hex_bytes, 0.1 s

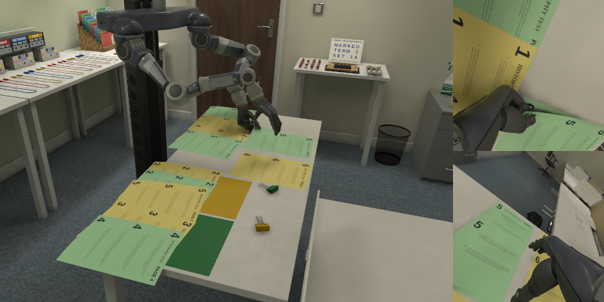R 183 623 1469, -13 99 5, 93 14 -33, 96, tips 15 -12 123, 21 105 124, 4 107 125, -12 107 122, -28 104 102. L 172 705 1651, 68 39 -62, 29 -92 -26, 0, tips 15 -40 125, 17 -52 126, 7 -45 63, -10 -43 56, -22 -42 51. Base. Camera 1490, 1 45 89, 100 -3 0

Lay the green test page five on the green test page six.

80080080080080080000080080080080080080080080080080080080080080080080D7FF7F77FC7B682CFFF800800800800800800800800800800800800800800800800800800
